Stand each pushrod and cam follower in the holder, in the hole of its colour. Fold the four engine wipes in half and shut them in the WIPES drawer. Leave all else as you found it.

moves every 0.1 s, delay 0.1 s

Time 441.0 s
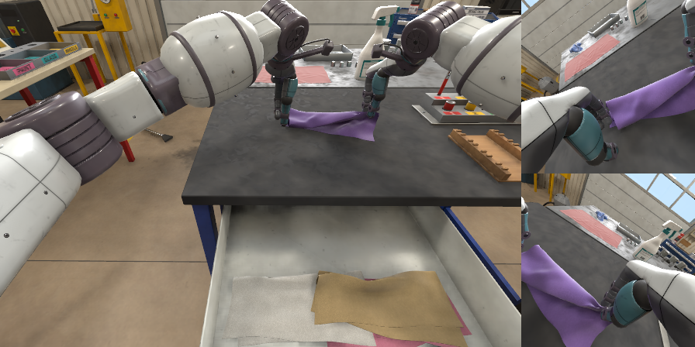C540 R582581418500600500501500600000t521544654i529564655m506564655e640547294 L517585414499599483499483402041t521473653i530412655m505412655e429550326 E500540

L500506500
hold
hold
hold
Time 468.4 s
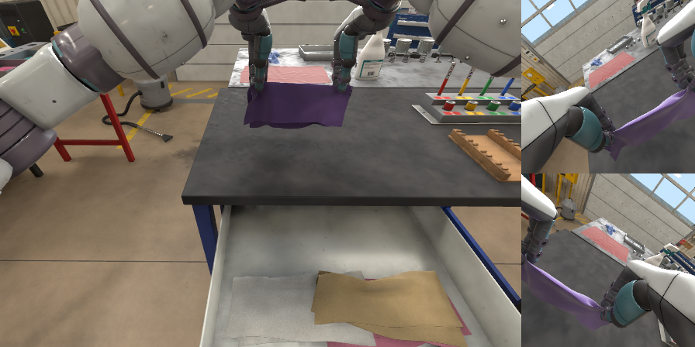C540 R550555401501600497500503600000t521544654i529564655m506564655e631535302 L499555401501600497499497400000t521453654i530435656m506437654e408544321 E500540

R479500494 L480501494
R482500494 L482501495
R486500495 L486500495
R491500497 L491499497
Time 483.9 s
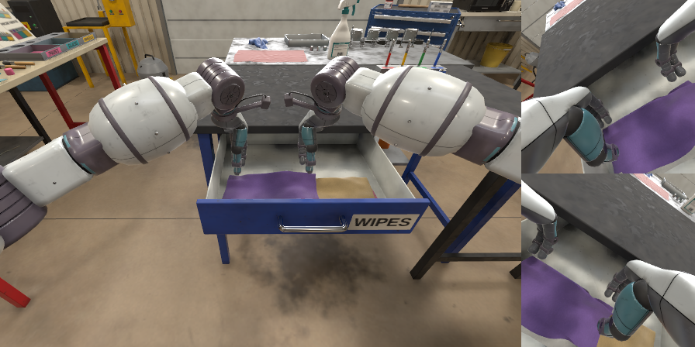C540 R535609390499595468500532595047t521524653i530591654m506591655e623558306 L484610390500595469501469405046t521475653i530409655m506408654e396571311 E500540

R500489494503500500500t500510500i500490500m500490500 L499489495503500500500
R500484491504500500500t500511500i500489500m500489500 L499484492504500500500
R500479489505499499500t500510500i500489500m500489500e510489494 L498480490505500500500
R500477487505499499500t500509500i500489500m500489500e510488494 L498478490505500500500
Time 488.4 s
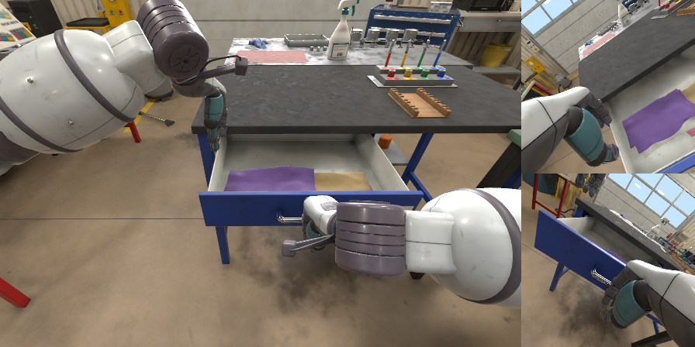C540 R531619333500599511499489599006t521545654i530570655m506571654e646568283 L474578376500600494501494400046t521475653i530409655m506408654e378560302 E500540

R500504526
R500503527501500501500e498498504
R500502527502500501500e497497504
R500502527e497499504
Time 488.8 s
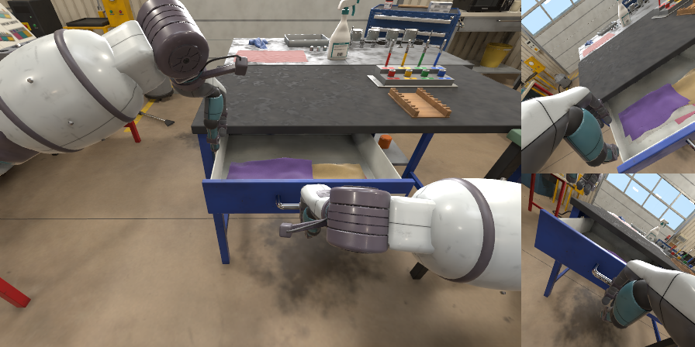C540 R530620342500599513500487599006t521545654i530570655m506571654e645568284 L474578376500600494501494400046t521475653i530409655m506408654e378560302 E500540

R500503527501500500500m501503502e496500505
R500503526502500500500e496500505
R500502527
R500502527501500500500
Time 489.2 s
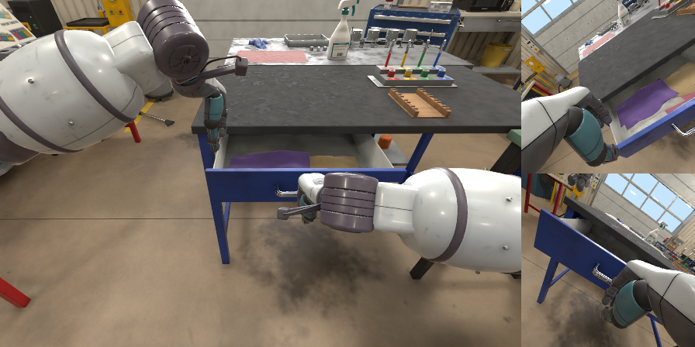C540 R530621354500599516500484599006t521545654i530570655m506572655e643568286 L474578376500600494501494400046t521475653i530409655m506408654e378560302 E500540

R500502526502500500500
R500502526m499502500
R500501527501499501500e495498506
R500501527501499501500m499501500e494497507
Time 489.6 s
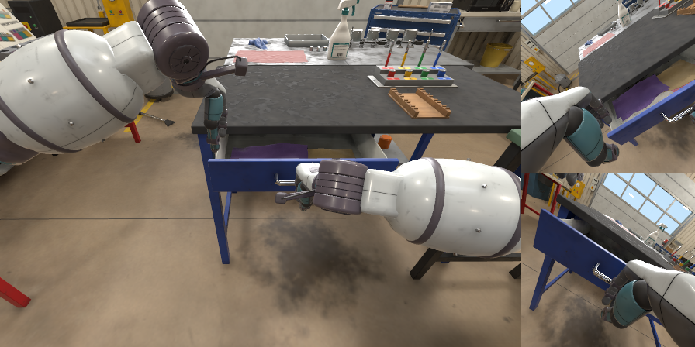C540 R530621366500598519499481598006t521545654i530570655m506571655e640568289 L474578376500600494501494400046t521475653i530409655m506408654e378560302 E500540

R501501527501500500500e494498507
R501501526502500500500e494501506
R501501526e494500506
R501501526501500501500m500503501e493500507
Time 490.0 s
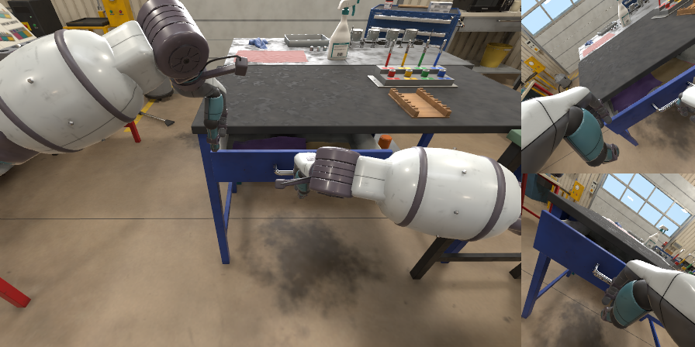C540 R530621376500598521499479598005t521545654i530570655m506570654e638568292 L474578376500600494501494400046t521475653i530409655m506408654e378560302 E500540

R500501527501500501500e493500507
R500501525501500500500m500504501e492501507
R500501523502500500500e492500507
R500501520
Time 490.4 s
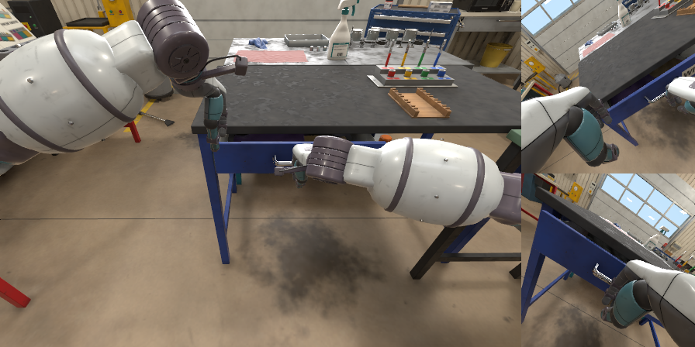C540 R530622387500598522499478598005t521545654i530570655m506570654e634568295 L474578376500600494501494400046t521475653i530409655m506408654e378560302 E500540

R500501517
R500501514
R500501511501500500500
R500501508
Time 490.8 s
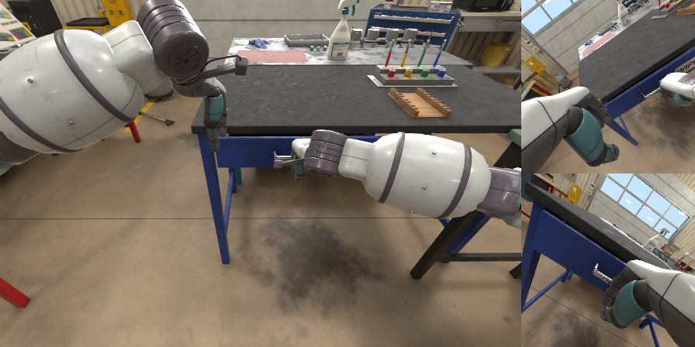C540 R530622394500597523499477597006t521545654i530570655m506571655e632568297 L474578376500600494501494400046t521475653i530409655m506408654e378560302 E500540

R500500505
hold
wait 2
R500501501
R500501503
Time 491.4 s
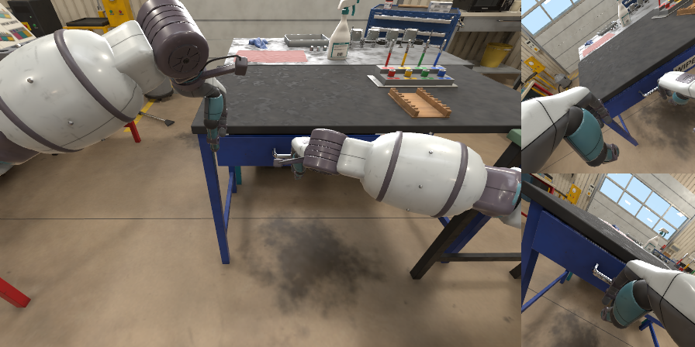C540 R530622396500597524499476597006t521545654i530570655m506571655e631568298 L474578376500600494501494400046t521475653i530409655m506408654e378560302 E500540

R500501504m500502500
R500501504
R500501504
R500501504m500502501
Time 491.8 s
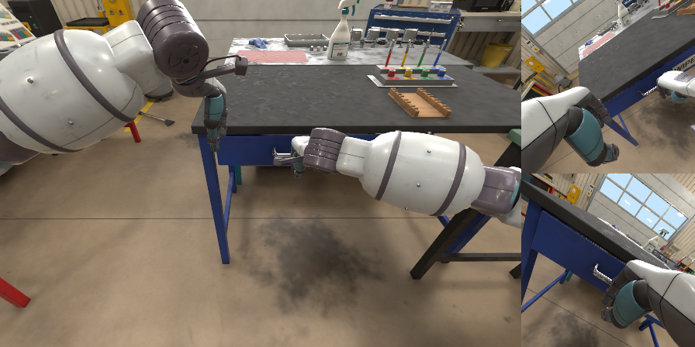C540 R530622397500597524499476597006t521545654i530570655m506571654e630569298 L474578376500600494501494400046t521475653i530409655m506408654e378560302 E500540

R500501504
R499500504
R499501504
R500501504m499502501
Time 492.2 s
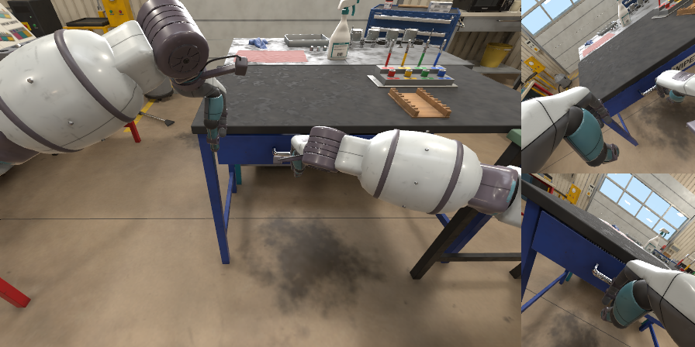C540 R530622399500597524500476597006t521545654i530570655m506571654e630569299 L474578376500600494501494400046t521475653i530409655m506408654e378560302 E500540

R500501504
R500501504e499496502
R500501504
R501501504
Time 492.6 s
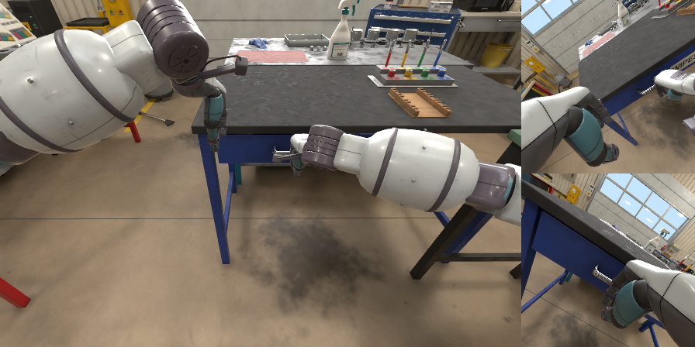C540 R530622400500597524499476597006t521545654i530570655m505571654e629568299 L474578376500600494501494400046t521475653i530409655m506408654e378560302 E500540

R501501504m500502501
R501501504
R501501505
R500502505m500505502
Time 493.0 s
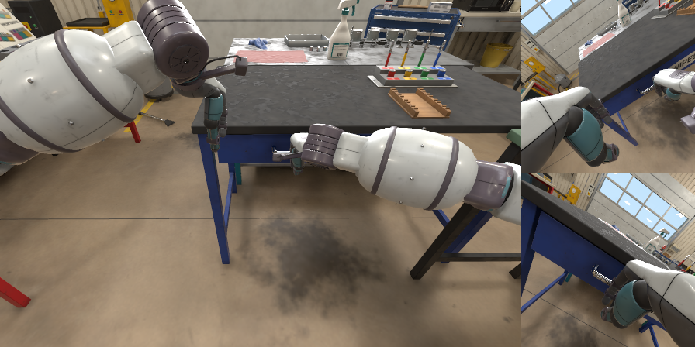C540 R530622401500597525499475597004t521545654i530570655m506567653e629568300 L474578376500600494501494400046t521475653i530409655m506408654e378560302 E500540

R500501500m500508503
Rm500510503
hold
Rm500508502
hold
Rm500509503
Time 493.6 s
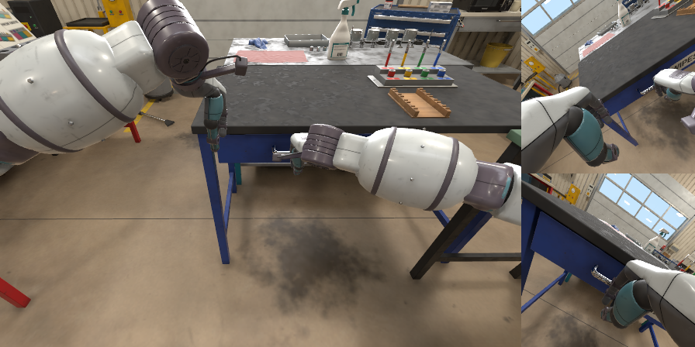C540 R530621401500597525500475597005t521545654i530570655m506569654e629568300 L474578376500600494501494400046t521475653i530409655m506408654e378560302 E500540

R500502501t500499500i500502500m500511503 Lt500502500i500498500m500499500
R500502499t500495500i500506500m500515503 Lt500505500i500495500m500495500
R501501496t500492500i500509500m501519502 L499501499t500508500i500492500m500492500
R502499490498499500500t500489500i500511500m501520501 L499501498t500511500i500490500m500489500
R503498485497499500500t500489500i500511500m501522500 L498500497t500512500i500489500m500489500
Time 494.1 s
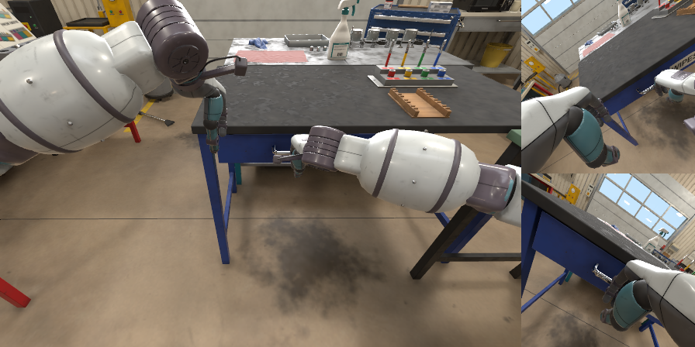C540 R530621398500597524500476597023t521538654i530579655m507583655e630568298 L474578376500600494501494400061t521483653i530401655m506401654e378560302 E500540

R503498480t500488500i500511500m500522498 L498500496t500510500i500490500m500491500
R503497477498500500500t500488500i500511500m499510499e511495492 L498500495i500494500
R505494477497500500500t500488500i500511500m499502500 L498500495
R507490478496500500500t500488500i500511500m499500501 L497499495
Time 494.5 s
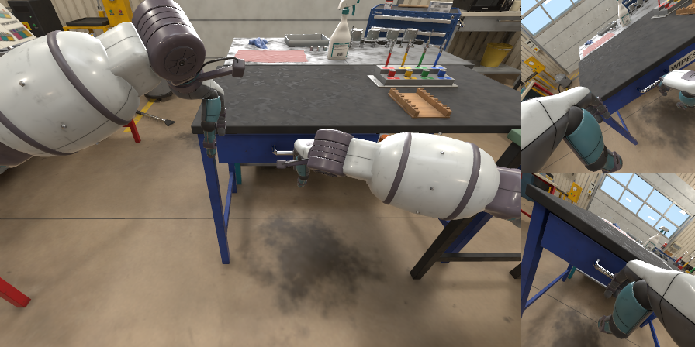C540 R532620389500598521499479598053t521524654i530592655m506601654e635567295 L473578374501600494501494400080t521492653i530392655m506392654e376561301 E500540

R509486479495500500500t500488500i500511500m500503500 L497500494
R511481480495500500500t500488500i500512500m500508500 L498500494
R513478480495500500500i500509500 L497500494
R514477481494500500500e514482490 L497500494
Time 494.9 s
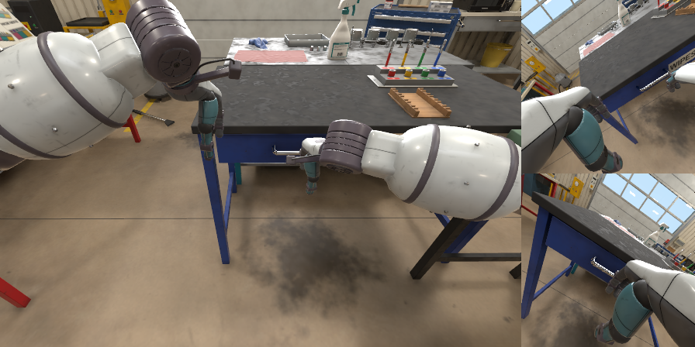C540 R537612379499599515500485599076t521510654i530606655m506606655e641562290 L472578371501600494501494400080t521492653i530392655m506392654e375561299 E500540

R514477482494499500500m500502500e514481490 L497500494
R513477482494499500500e513483490 L497500494501500501500
R514476484494500500500e510485491 L497500494
R514474487495500500500e508484492 L497499494
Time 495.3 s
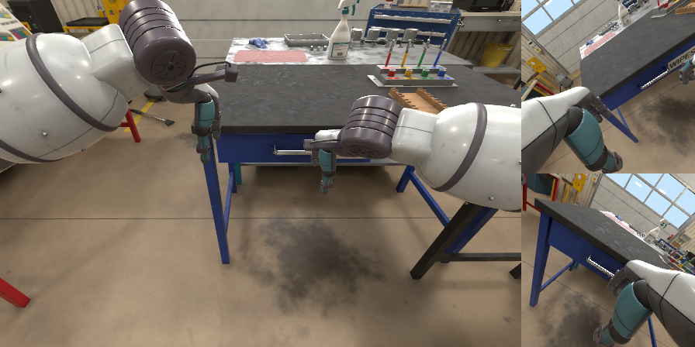C540 R542604372499600508499492600080t521508654i530608655m506608655e645556287 L471578369500600495501495400080t521492653i530392655m506392654e373561298 E500540

R515474491495500500500 L497499495
R514474493495500500500 L498500495501500500500
R514474494495500500500 L498500496
R513476494495500500500 L497500496
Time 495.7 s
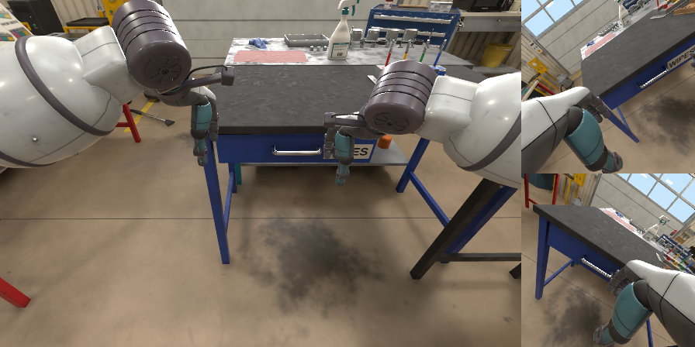C540 R548592368499600501499499600080t521508654i530608655m506608655e649550283 L470578366500600496501496400080t521492653i530392655m506392654e371561297 E500540

R511478495 L497499496
R508483496497500499500 L499499497
R505489498e502491499 L500500498
R503495500
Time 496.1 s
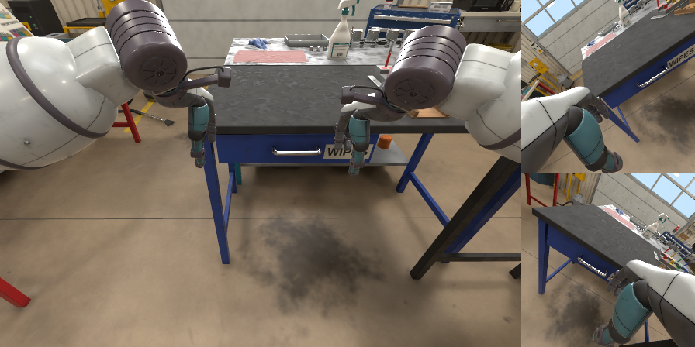C540 R553584366500600497499503600080t521508654i530608655m506608655e651546281 L469578365500600496501496400080t521492653i530392655m506392654e370561296 E500540

hold
L500499500501500500500
R500500500
hold
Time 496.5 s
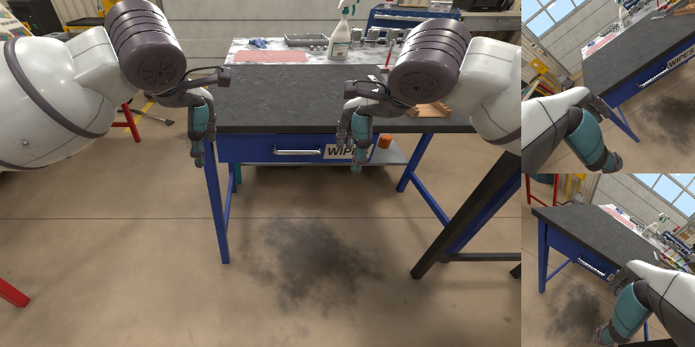C540 R553583366500600496499504600080t521508654i530608655m506608655e652545280 L469577365500600497501497400080t521492653i530392655m506392654e370561295 E500540

hold
hold
hold
hold
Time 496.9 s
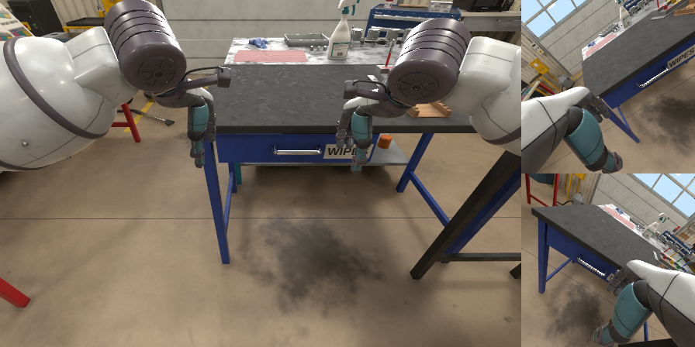C540 R553583366500600496499504600080t521508654i530608655m506608655e652544280 L469577365500600497501497400080t521492653i530392655m506392654e370561295 E500540

hold
hold
hold
hold
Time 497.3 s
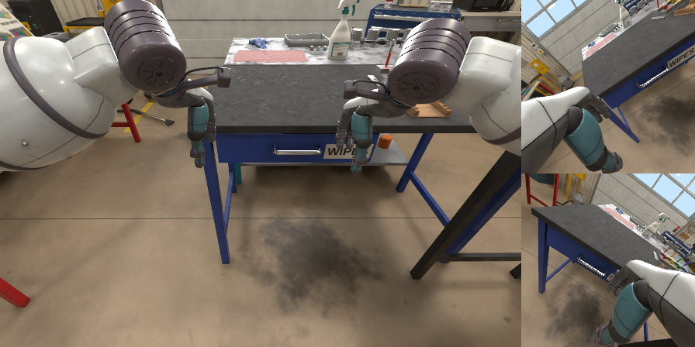C540 R553583366500600496499504600080t521508654i530608655m506608655e652544280 L469577365500600497501497400080t521492653i530392655m506392654e370561295 E500540

done
